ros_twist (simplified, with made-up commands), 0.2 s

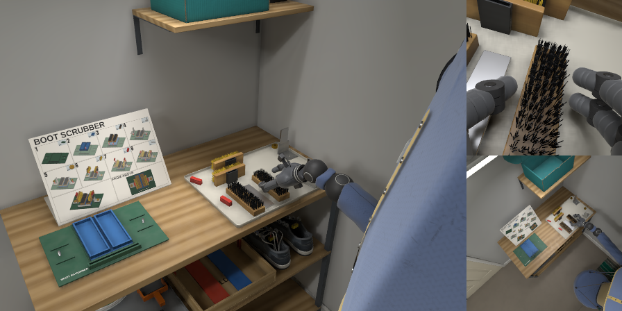R 659 -577 50, 75 -31 -58, -24 -95 19, 58, tips 0 -41 177, 15 39 178, -15 39 178. Base. Camera 83 538 901, 48 -71 -52, -83 -56 1

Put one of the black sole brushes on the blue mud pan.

twist: {linear: {x: 0.000, y: 0.000, z: 0.000}, angular: {x: 0.00, y: 0.00, z: 0.00}}
gripper: {position: 0.055}
thumb: {thumb_x: 0.000, thumb_y: 0.023, thumb_z: -0.002}
index: {index_x: 0.000, index_y: -0.018, index_z: 0.000}
middle: {middle_x: 0.000, middle_y: -0.021, middle_z: 0.000}
cmd_vel: {linear: {x: 0.000, y: 0.000}, angular: {z: 0.00}}
